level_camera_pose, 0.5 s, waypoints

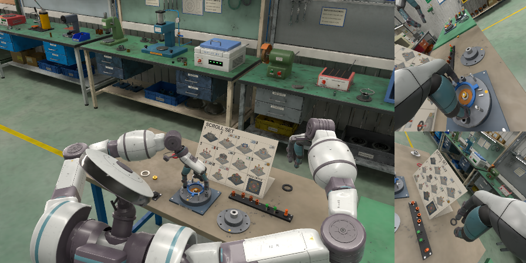R 427 829 1186, 0 100 -1, -10 1 99, 21, tips 22 37 154, 34 79 155, 9 79 155. L -10 1025 1266, 0 100 0, -96 0 28, 54, tips 22 -8 153, 21 -110 154, 8 -55 79. Base. Camera 1104, 0 50 87, 100 0 0
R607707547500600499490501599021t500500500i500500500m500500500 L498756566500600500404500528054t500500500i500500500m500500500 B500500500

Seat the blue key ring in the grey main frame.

L497758566501600499404501528039t501491500i501509501
